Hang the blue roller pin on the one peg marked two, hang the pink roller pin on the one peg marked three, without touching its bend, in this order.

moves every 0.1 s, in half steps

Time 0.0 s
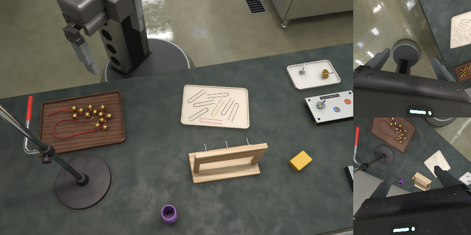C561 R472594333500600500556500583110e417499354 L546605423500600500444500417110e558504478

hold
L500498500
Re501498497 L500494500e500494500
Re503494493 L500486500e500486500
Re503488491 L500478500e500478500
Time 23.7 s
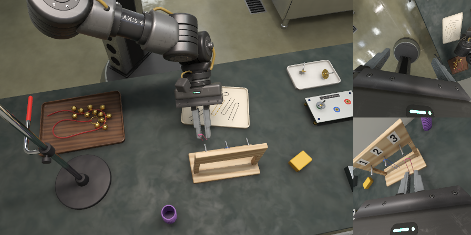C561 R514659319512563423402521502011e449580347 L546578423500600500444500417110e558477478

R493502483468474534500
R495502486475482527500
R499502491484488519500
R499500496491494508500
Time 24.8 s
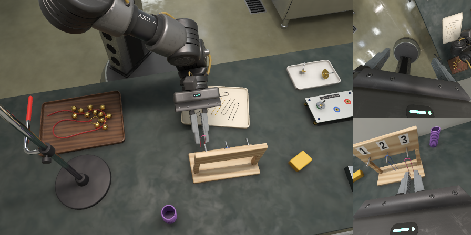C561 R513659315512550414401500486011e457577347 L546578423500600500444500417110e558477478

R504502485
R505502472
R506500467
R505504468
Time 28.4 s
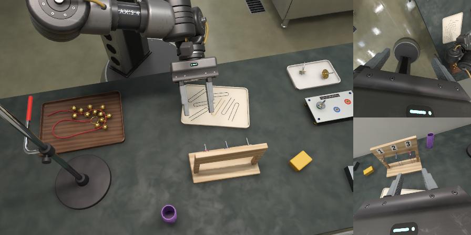C561 R512648329512550414401500486049e445586350 L546578423500600500444500417110e558477478

done
